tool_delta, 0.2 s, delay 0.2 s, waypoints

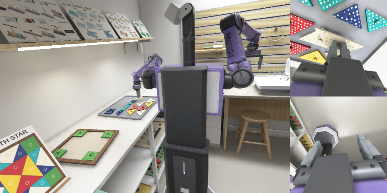R 709 242 1119, 0 100 0, 92 0 -40, 94. L -115 492 1504, 0 100 1, 20 -1 98, 13. Base. Camera 564, -3 32 95, 99 11 0

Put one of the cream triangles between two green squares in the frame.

R500499499500500500500 L549388499501500501487 B500500500
